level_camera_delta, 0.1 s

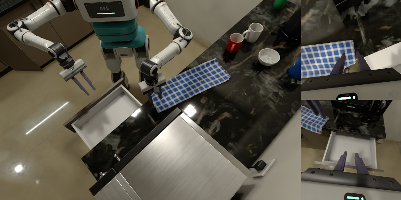R -405 868 503, 40 81 -43, -73 0 -68, 33. L -51 930 469, 5 99 -9, -89 0 -45, 44. Camera 1900, -8 89 44, 100 9 0

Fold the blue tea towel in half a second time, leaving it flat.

R500500500 L496516498503500500496
